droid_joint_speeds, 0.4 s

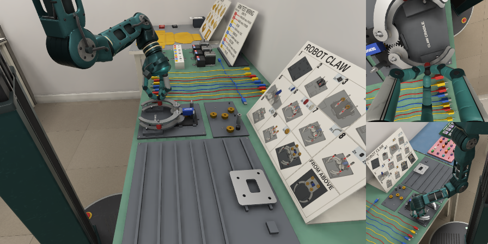R joints -31 -6 103 -40 -105 -82, 322 67 61, 0 0 -100, -26 97 0, 15, tips 0 -15 152, 14 8 151, -14 8 151. Torso joints 811. Base. Camera 17 -581 446, 43 69 -58, 84 -54 -2

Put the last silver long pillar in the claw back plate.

[0.04, 0.00, 0.20, -0.04, -0.13, -0.18, 0.88, 0.000, -0.008, 0.000, 0.002, 0.003, 0.003, -0.005, 0.002, 0.001, 0.000, 0.000, 0.000, 0.000]
